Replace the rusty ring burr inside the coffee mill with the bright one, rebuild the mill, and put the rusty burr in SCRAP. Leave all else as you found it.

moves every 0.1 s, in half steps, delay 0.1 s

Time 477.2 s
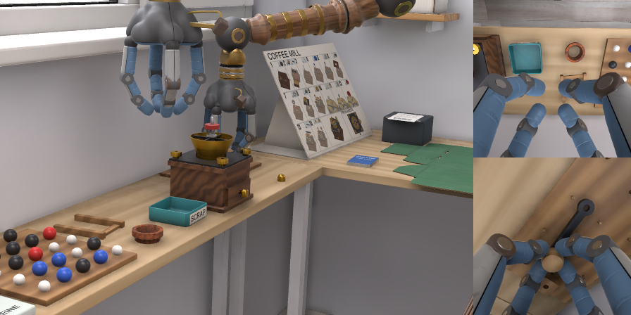C513 R494607708500600500416500554020t500481678i520500679m501521678r480500678e592510735 L464559590500600500532500405031t500525678i525500678m500475679r475500679e489441500

hold
R502474501
R503448497
R502438481
R500438462500502500500e485492504
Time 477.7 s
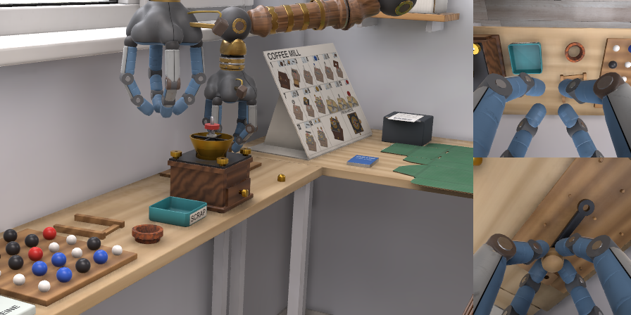C513 R494598706500600500416500554020t500481678i520500678m501521678r480500678e593509736 L464559590500600500532500405031t500525678i525500678m500475679r475500679e489441500

R497438444500504500500e477492498
R496438432500504500500e471496491
R497440426500504500500e466498484
R496442423
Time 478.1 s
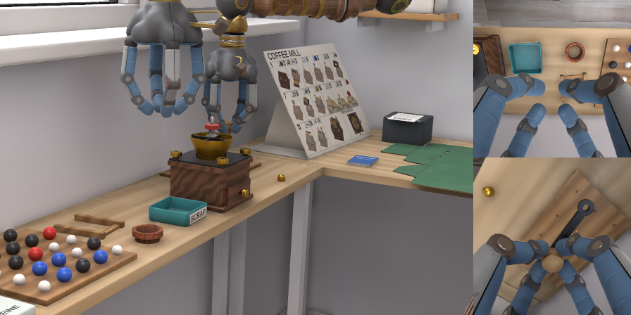C513 R493584691499600500417499556020t500481678i520500678m501521678r480500678e588509735 L464559590500600500532500405031t500525678i525500678m500475679r475500679e489441500

R496444423498504499500
R498446424
R498444424500504500500e454494476
R498446424500504500500e449492476
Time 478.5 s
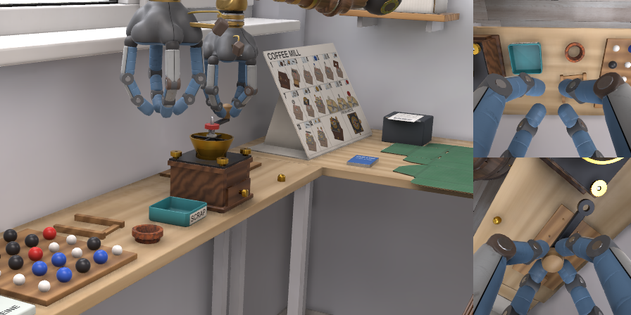C513 R492570672500600501419499559020t500481678i520500678m501521678r480500678e580509730 L464559590500600500532500405031t500525678i525500678m500475679r475500679e489441500

R496448423500504500500e449492472
R496448428500504500500r528499482
R498456437498504499500
R500468452
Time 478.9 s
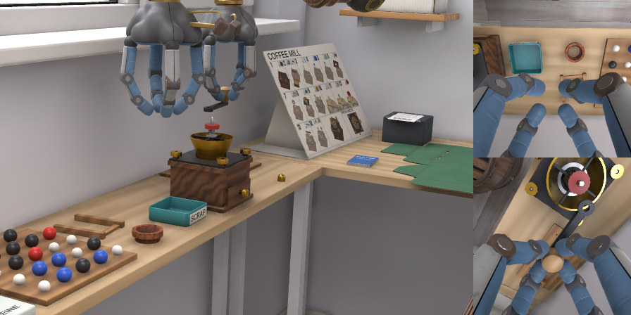C513 R491560657500600500421500561020t500481678i520500678m501521678r480500678e570507723 L464559590500600500532500405031t500525678i525500678m500475679r475500679e489441500

R501482474499502502500
hold
hold
hold
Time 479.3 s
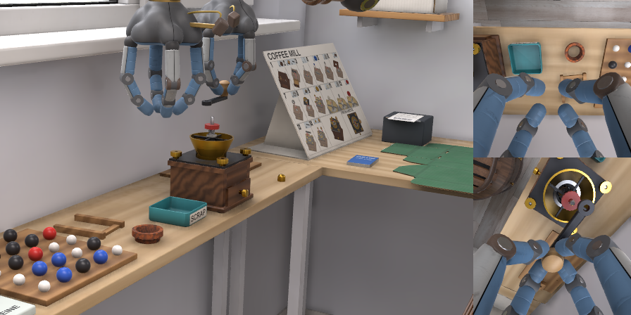C513 R490559655500600500422499562020t500481678i520500678m501521678r480500678e569507721 L464559590500600500532500405031t500525678i525500678m500475679r475500679e489441500

hold
hold
R513508501
R521518503
R519518502
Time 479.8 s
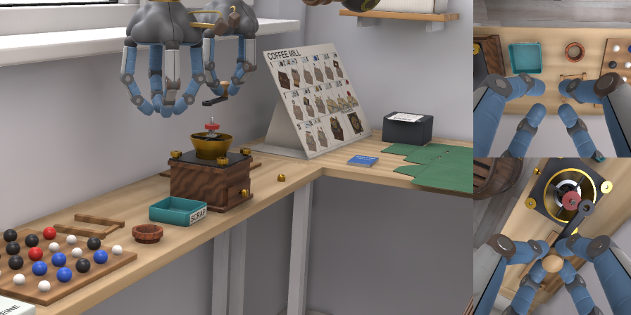C513 R492560655500600500422500562020t500481678i520500678m501521678r480500678e571509721 L464559590500600500532500405031t500525678i525500678m500475679r475500679e489441500

R511514501
R505512503e497496501
R504512502
R502512501
